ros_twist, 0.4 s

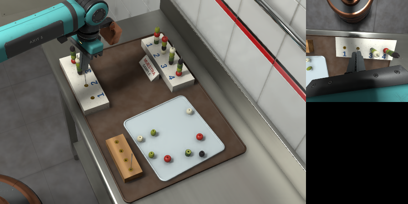R 591 -23 141, -20 0 -98, 0 100 0, 1. Camera 109 -810 1132, 44 42 -79, 74 -67 5

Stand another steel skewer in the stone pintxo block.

twist: {linear: {x: 0.000, y: -0.001, z: -0.013}, angular: {x: 0.00, y: 0.00, z: 0.00}}
gripper: {position: 0.000}
